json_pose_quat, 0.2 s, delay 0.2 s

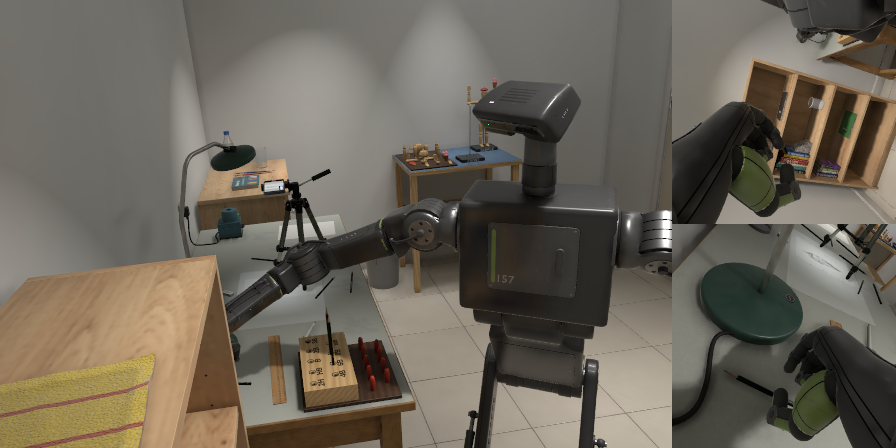R 204 -740 30, 0 -18 -98, -96 -29 5, 10, tips 18 29 106, 17 65 108, 7 44 74, -10 40 66, -22 39 60. L 213 345 410, 57 -23 -79, 1 96 -28, 9, tips 18 -29 106, 18 -64 108, 7 -44 74, -10 -40 66, -21 -39 60. Base. Camera 1097 100 837, -84 -43 -34, -43 90 -8
{"right": {"position": [0.204, -0.740, 0.030], "rotation": [0.072, 0.802, -0.591, 0.054], "gripper": 0.010, "thumb": [0.018, 0.029, 0.106], "index": [0.017, 0.065, 0.108], "middle": [0.007, 0.044, 0.074], "ring": [-0.010, 0.040, 0.066], "little": [-0.022, 0.039, 0.060]}, "left": {"position": [0.213, 0.345, 0.410], "rotation": [0.294, -0.037, 0.945, -0.135], "gripper": 0.009, "thumb": [0.018, -0.029, 0.106], "index": [0.018, -0.064, 0.108], "middle": [0.007, -0.044, 0.074], "ring": [-0.010, -0.040, 0.066], "little": [-0.021, -0.039, 0.060]}, "base": [0.000, 0.000, 0.000]}

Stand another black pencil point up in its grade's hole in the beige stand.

{"right": {"position": [0.211, -0.743, 0.023], "rotation": [0.073, 0.802, -0.591, 0.055], "gripper": 0.011, "little": [-0.021, 0.039, 0.059]}, "left": {"rotation": [0.294, -0.038, 0.946, -0.135], "gripper": 0.010, "index": [0.018, -0.064, 0.107], "middle": [0.006, -0.043, 0.074]}}
